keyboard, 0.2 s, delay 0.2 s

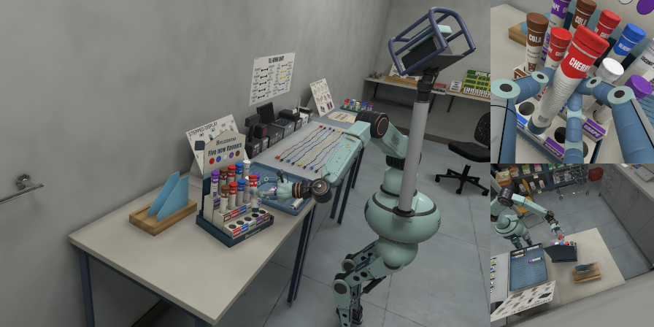R 114 662 1215, -91 27 33, 38 17 91, 18, tips 0 -30 150, 7 7 146, -7 7 146. Base. Camera 853, 4 41 91, 99 -11 0

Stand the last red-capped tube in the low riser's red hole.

> a25 f10 s21 i4 q7 j5 x15
